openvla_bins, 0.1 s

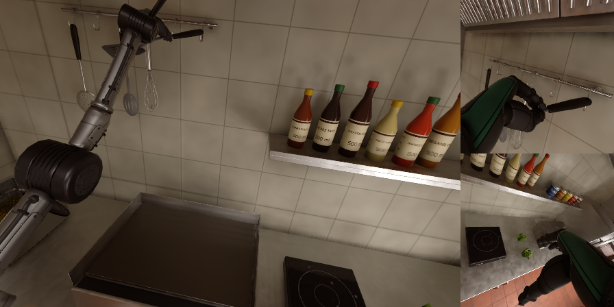R 272 61 188, -5 87 48, 81 -25 53, 96, tips 15 -12 123, 21 106 124, 4 106 125, -13 107 122, -28 104 102. L -193 -358 663, 29 1 96, 65 74 -20, 0, tips 15 -38 124, 24 -51 125, 7 -54 125, -10 -42 56, -22 -42 51. Camera 874, 10 -88 -46

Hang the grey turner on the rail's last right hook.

128 128 128 128 128 128 255 128 128 128 128 128 128 128 128 128 128 128 128 128 128 128 128 130 129 128 128 128 0 128 128 128 128 128 128 128 128 128 128 128 128 128 128 128
